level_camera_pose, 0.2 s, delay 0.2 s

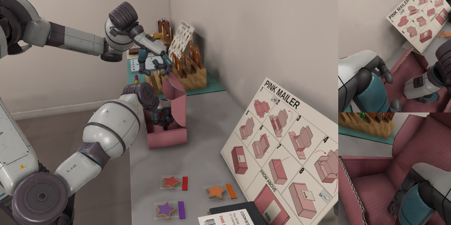R -52 553 972, 8 99 11, 70 -13 70, 0, tips 30 54 100, 28 47 147, 9 54 93. L -79 339 1005, -1 100 1, -96 -2 27, 25, tips 24 -26 133, 25 -89 134, 8 -54 93. Base. Camera 571, -4 45 89, 100 9 0
R487638493508599511570487570000t500500500i500500500m500500500 L480585501499600501404498527025t500500500i500500500m500500500 B500500500

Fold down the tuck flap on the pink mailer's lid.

R487642493508599510570487570000i498508504 L484598502507600499405507529026t499501500i499497502
